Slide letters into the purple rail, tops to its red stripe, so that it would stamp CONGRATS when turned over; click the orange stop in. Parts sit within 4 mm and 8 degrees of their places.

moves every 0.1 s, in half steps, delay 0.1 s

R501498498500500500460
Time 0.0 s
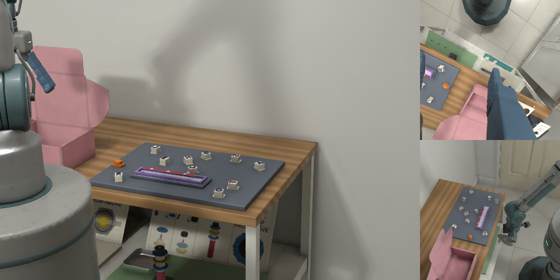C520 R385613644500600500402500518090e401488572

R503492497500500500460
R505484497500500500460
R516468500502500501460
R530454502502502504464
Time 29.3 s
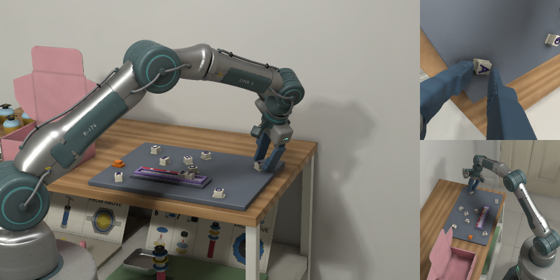C520 R537674690478590537453457577028e470590623

R498498496
hold
hold
R498498499498500499489
hold
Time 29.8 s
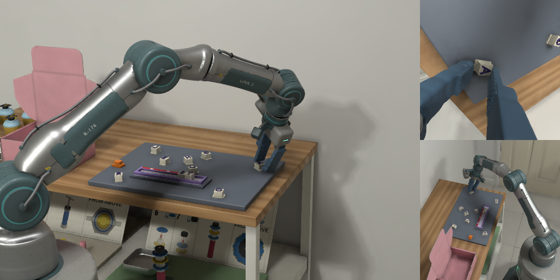C520 R537675690478590537453457577028e470590623

hold
hold
hold
hold
R497492497
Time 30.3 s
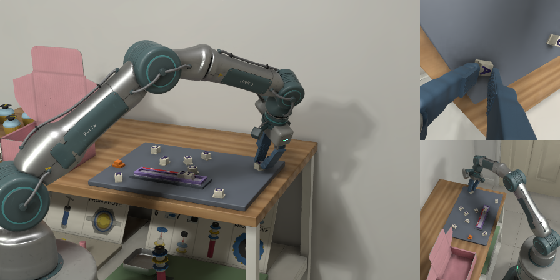C520 R537675690478590536453457577019e470590623

R497482497
R497468497501502498500
R494452498
R484452491500508500500
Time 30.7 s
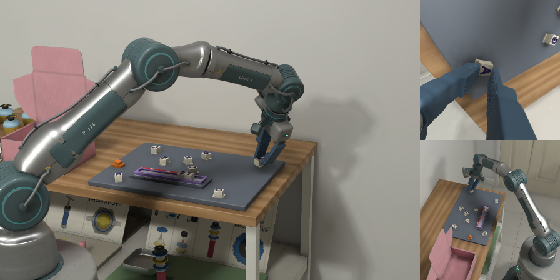C520 R537670690479590537453457577019e469589622

R467468479494522500500
R445484463493538499500
R424492450491552498500
R411494441493560499500
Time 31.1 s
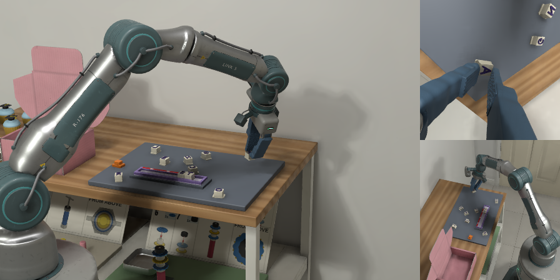C520 R528665684486592538470460587019e460578618

R405496438496562499500
R407498437497564497500
R410500439498564499500
R421504447501554498500
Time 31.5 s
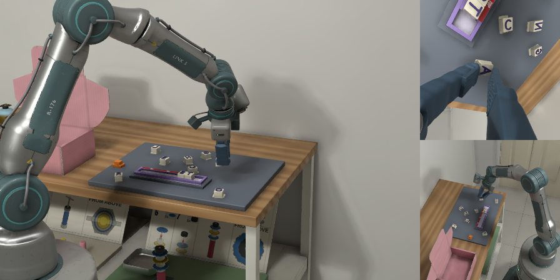C520 R507665670508592538518461590018e432556604

R438510459503540500500
R460510473502526501500
R482508487
hold
